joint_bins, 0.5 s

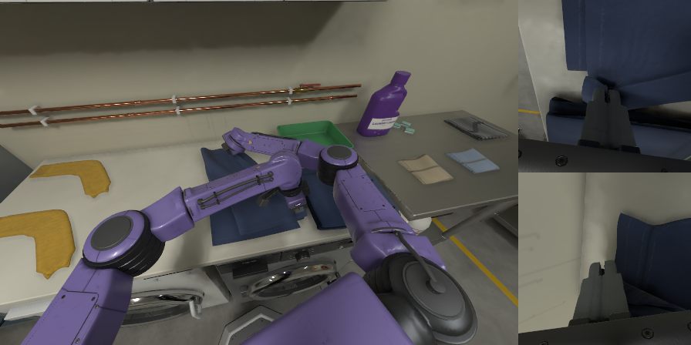R joints 87 30 83 66 37 52 122, 782 -195 39, 78 0 -63, -62 -18 -77, 3. L joints 90 -21 92 69 -61 -87 9, 348 -286 48, -8 -33 -94, 97 -26 1, 4. Torso joints 695. Base. Head -26 46. Camera 123 -35 534, 63 -30 -72, -43 -90 0

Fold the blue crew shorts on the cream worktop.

128 128 128 128 128 128 128 5 127 125 125 125 127 131 126 0 128 128 128 128 128 128
